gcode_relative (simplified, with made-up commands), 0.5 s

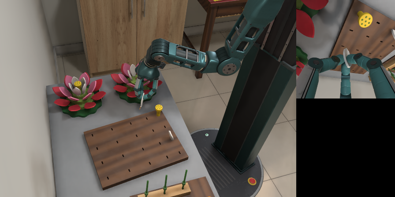R 428 -197 149, 31 15 -94, 28 93 24, 5, tips 0 -10 151, 9 5 152, -9 5 152. Base. Camera 913 504 1057, -40 -55 -74, -83 56 3

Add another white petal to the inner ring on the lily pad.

G91 G1 X-7.7 Y-18.2 Z13.2 A10.7 B-14.9 C-30.8 S0.0
